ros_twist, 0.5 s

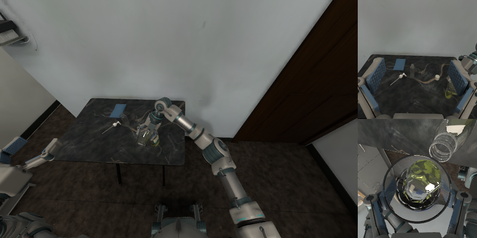R 527 182 924, -26 53 -81, -18 -85 -50, 74. L 358 394 1193, 99 -7 -7, -7 -100 0, 96. Base. Head -1 51. Camera 183 4 1498, 62 -1 -78, -2 -100 0

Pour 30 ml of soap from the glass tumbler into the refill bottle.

right_twist: {linear: {x: 0.002, y: 0.000, z: 0.003}, angular: {x: 0.03, y: 0.04, z: 0.00}}
right_gripper: {position: 0.064}
left_twist: {linear: {x: 0.000, y: 0.000, z: 0.000}, angular: {x: 0.00, y: 0.00, z: 0.00}}
left_gripper: {position: 0.096}
cmd_vel: {linear: {x: 0.000, y: 0.000}, angular: {z: 0.000}}
head: {pan: 0.00, tilt: 0.00}
